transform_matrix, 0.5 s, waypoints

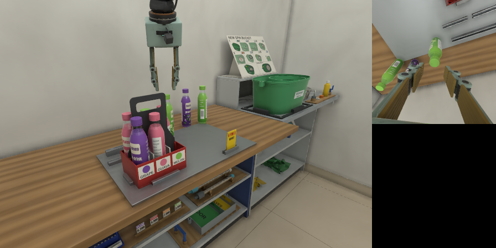R 570 -750 256, 31 -17 -94, 47 88 0, 56. Camera -124 -317 383, 74 -57 -35, -62 -79 -3
matrix: -0.827 0.467 0.312 0.570 0.436 0.884 -0.167 -0.750 -0.354 -0.002 -0.935 0.256; gripper: 0.056

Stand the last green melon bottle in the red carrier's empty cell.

matrix: -0.827 0.467 0.313 0.569 0.436 0.884 -0.167 -0.749 -0.355 -0.002 -0.935 0.209
